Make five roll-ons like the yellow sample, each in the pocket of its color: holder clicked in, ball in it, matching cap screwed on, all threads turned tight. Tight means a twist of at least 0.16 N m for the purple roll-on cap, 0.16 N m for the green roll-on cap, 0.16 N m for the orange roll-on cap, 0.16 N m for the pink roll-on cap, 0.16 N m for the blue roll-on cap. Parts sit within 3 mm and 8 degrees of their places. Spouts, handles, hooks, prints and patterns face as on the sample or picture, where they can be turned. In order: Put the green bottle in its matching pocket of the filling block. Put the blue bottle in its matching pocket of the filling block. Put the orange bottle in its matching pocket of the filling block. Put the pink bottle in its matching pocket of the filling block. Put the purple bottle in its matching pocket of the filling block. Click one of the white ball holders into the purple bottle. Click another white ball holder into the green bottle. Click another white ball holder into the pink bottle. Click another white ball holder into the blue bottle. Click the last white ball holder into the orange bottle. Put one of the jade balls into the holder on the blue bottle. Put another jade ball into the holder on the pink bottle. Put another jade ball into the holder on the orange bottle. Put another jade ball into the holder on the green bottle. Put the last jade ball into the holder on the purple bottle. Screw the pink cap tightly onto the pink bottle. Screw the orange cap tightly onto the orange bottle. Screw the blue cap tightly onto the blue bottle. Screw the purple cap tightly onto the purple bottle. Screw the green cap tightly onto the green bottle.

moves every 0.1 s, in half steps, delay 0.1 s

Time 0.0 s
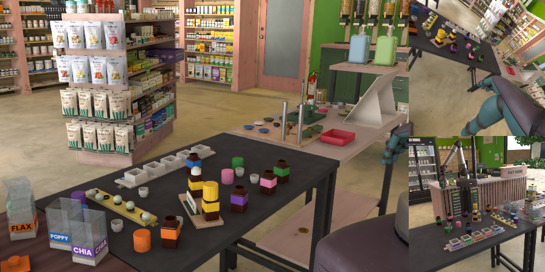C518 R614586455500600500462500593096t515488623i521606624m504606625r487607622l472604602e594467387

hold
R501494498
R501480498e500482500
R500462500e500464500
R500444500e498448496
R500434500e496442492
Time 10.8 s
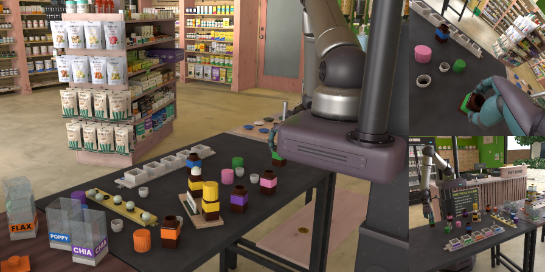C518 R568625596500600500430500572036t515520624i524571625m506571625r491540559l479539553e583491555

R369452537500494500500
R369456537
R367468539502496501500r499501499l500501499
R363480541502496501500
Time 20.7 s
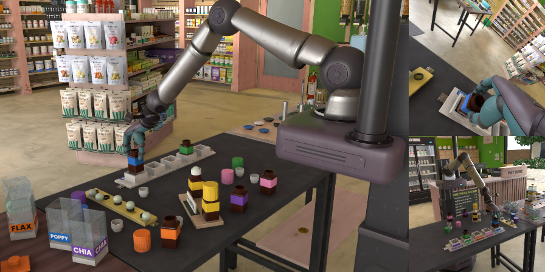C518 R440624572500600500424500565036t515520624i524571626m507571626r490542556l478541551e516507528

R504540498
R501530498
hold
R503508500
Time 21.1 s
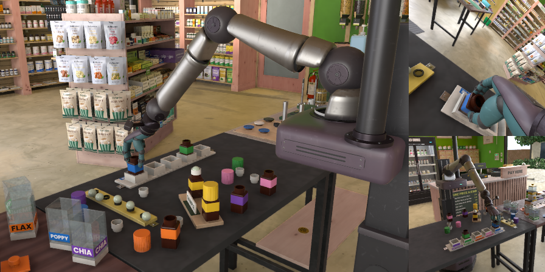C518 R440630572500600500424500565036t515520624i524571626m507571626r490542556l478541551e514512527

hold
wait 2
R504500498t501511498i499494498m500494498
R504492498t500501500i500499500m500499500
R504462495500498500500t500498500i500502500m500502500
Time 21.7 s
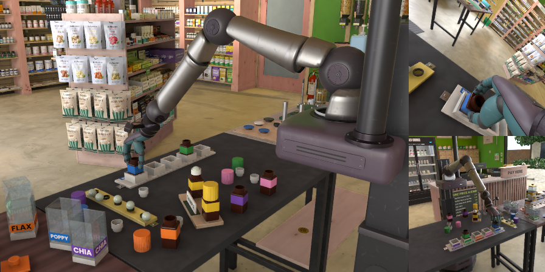C518 R440631572500600500424500565036t515520624i524571626m507571625r490542556l478541551e513513527

R506426489500494500500t500496500i500505500m500505500
R514398473500490500500t500491500i500512500m500511500r500499502l500499501
R523396449500486500500t500491500i500511500m500511500r500497503l501497503
R536424415500484500500t500495500i500507500m500507500r500499506l500498505
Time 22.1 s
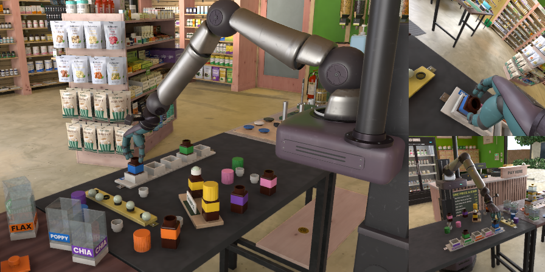C518 R440622571500600500422500563046t515515624i524576626m507576626r490542557l478541551e516505527

R546458387500482500500r500499504l500499503
R552482370498482499500r500500503l500500502
R556492365498482499500r500500502l500501503
R559494365500482500500i500499500r500500502
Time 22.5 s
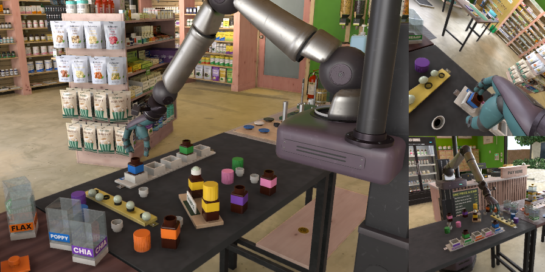C518 R446613555500600500417500555058t514510624i524583626m507583626r490540562l478539555e515491512

R560496366500484500500r500500502e477480339
R558498366500484500500t501501500r500500502l501500501e488486348
R558502366500482500500r500500502
R558506366500482500500
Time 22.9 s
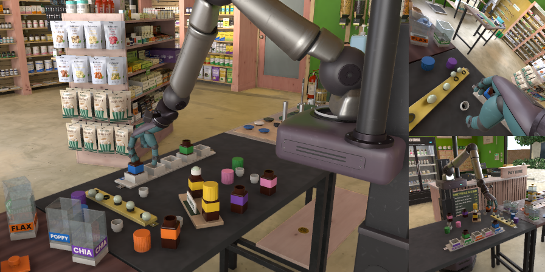C518 R455613533500600500412500547058t515510624i524583626m507583626r490540564l478540558e511487486

R559508365500482500500l500499501
R557510363500482500500
R557512363500482500500e525506378
R556516365500482500500e529512379
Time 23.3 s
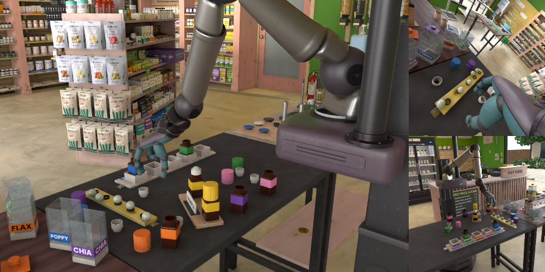C518 R464614511500600500407500538057t515511624i524583626m507583626r490540566l478539559e513486465

R557518363500482500500e536516380
R558522366500482500500e541520384
R557526371500482500500e546524387
R548530387500482500500e539530405
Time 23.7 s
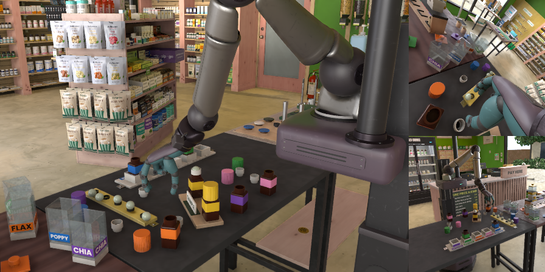C518 R473617489500600500404500528057t515511624i524583626m507583626r490540566l478539559e518489446

R538532412498484499500e528532428
R526526446498488499500e515526456
R514514473e508516478
Re504506493
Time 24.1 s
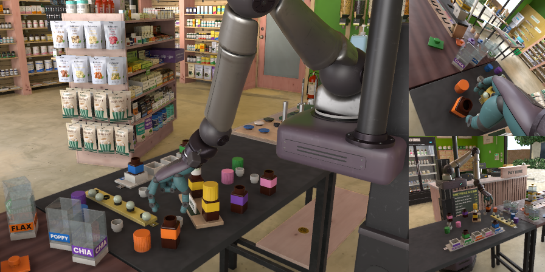C518 R480622474500600500402500520057t515511624i524583626m507583626r490540566l478539559e524493432

R503500497
hold
hold
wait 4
R499532502t500505500i500495500m500495500
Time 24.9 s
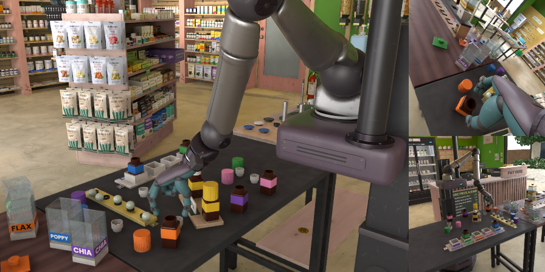C518 R480623472500600500402500518057t515511624i524583626m507583626r490540566l478539559e524494432

R497562500500502500500
R497566500t500505500i500495500m500494500
R500546500t500504500i500495500m500494500
R502524501t500504500i500494500m500494500
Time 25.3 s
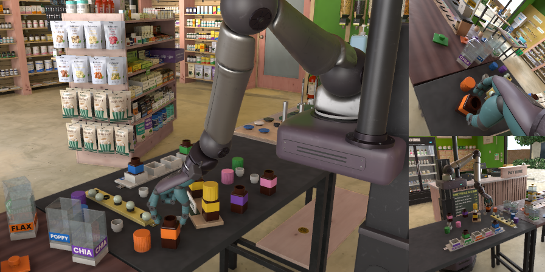C518 R479630472501600500402501519048t515515624i524578626m507579626r490540566l478539559e521501430

Rt500504500i500494500m500494500
R502504501t500504500i500494500m500494500
Rt500499500i500496500m500494500
Rt500505499i500497499m500498499
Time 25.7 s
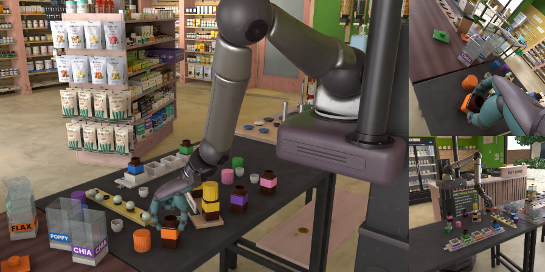C518 R479633472500600500402500519039t515518624i524572626m507572626r490540566l478539559e519505429

Rt501514498i499494499m499495498r500501498l501501498
Rt501524495i499492498m499493497r500500497
Ri499490498m499491497l501501497
R503496503500502500500t502523495i499488497m500489497r500500497
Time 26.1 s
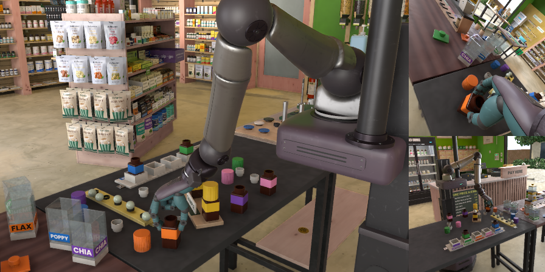C518 R479633472500600500402500519036t515519624i524570626m506571625r490540564l479540558e519505429

R500476518500504500500m500489496r500500497l500500498
R500452538500508500500r500500497l500500498
R496432569499510502500r500500497l500500498
R495428594500512500500e489434574
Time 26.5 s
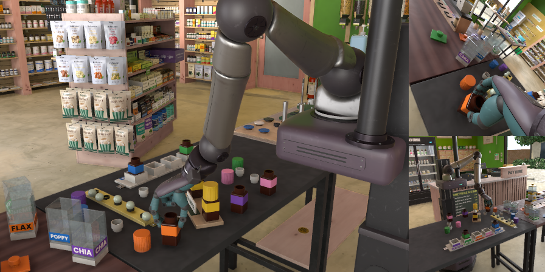C518 R479630475500600500402500521036t515519624i524570626m506570625r490540561l479540555e519502431

R493444616500514500500r500501497l500501498e476452586
R492464630500514500500e464474595
R493482639500514500500e457490607
R493488641502514501500r499501499l500501498
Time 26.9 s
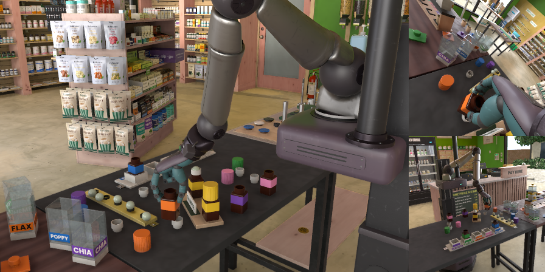C518 R478621491500600500404500528036t515519624i524570626m506570625r490541558l479541553e516493444

R493490641502514501500
R493490641500514500500
R493490641500514500500r500501499
R492492643500514500500e483504610
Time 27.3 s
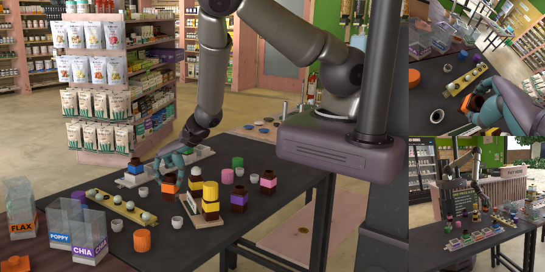C518 R476619514500600500406500535036t515519624i524570626m506570625r490542557l478542551e509493462

R493492641502514501500
R493494641502514501500
R493494641502514501500
R492496643500516500500e502514608
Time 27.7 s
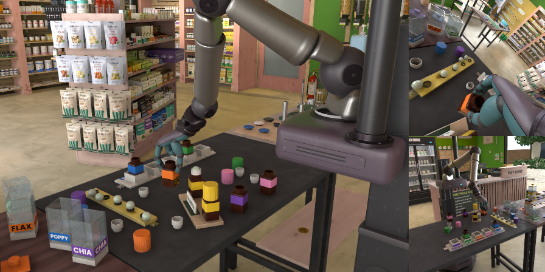C518 R474619536500600500409500542036t515519624i524570626m506570625r490542556l478542551e507493480

R492496643500516500500e508516607
R493496644500514500500e510520604
R494496643502514501500
R494496643502514501500
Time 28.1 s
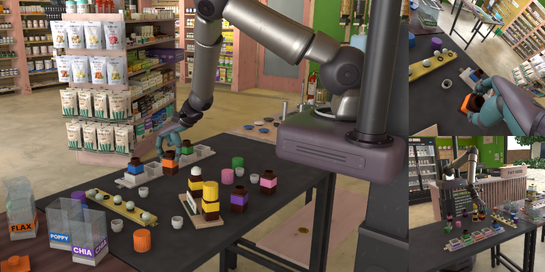C518 R472618559501600500413501550036t515519624i524570626m506570625r490542556l478542551e508496498

R493498641502514501500
R493502641502514501500e517546589
R493504641502514501500e514558581
R493510639502514501500
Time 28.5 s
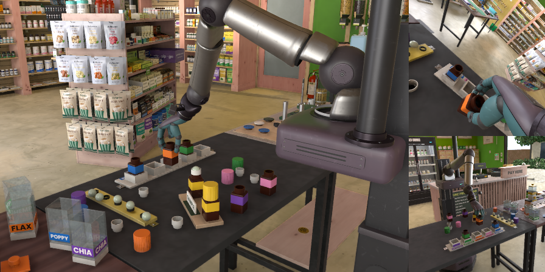C518 R470619579500600500417501555036t515519624i524570626m506570625r490542556l478542551e511500514

R493514619502516501500
R495520594500514500500
R497516557500510500500
R500508528
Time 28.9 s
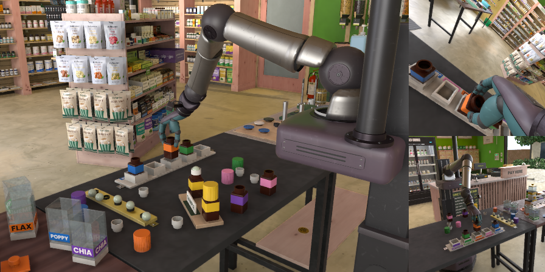C518 R468621602500600500422500563036t515519624i524570626m506570625r490542556l478542551e512511524

hold
hold
hold
hold
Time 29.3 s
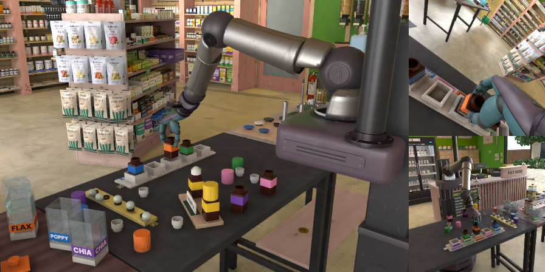C518 R468622606501600500424501564036t515519624i524570626m506570625r490542556l478542551e512514526

R500508500
R500520500
R500534500
R501542498
R501540498502502501500
